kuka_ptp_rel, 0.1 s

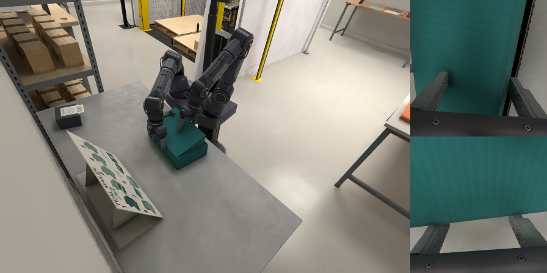R joints -48 71 -32 47 18 73 -139, 547 154 71, 3 10 -99, 23 97 10, 79. L joints 109 -11 109 122 -10 36 -98, 405 210 119, 32 -7 -95, -92 22 -32, 80. Torso joints 426. Base. Camera 1066 757 885, -61 -39 -69, -61 78 10

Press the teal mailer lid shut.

R: PTP_REL {A1 0.02, A2 0.04, A3 0.01, A4 -0.07, A5 0.00, A6 0.03, A7 0.01}
R: GRIP(79.0)
L: PTP_REL {A1 3.42, A2 -2.74, A3 2.45, A4 -2.39, A5 2.77, A6 3.59, A7 -2.37}
L: GRIP(78.8)
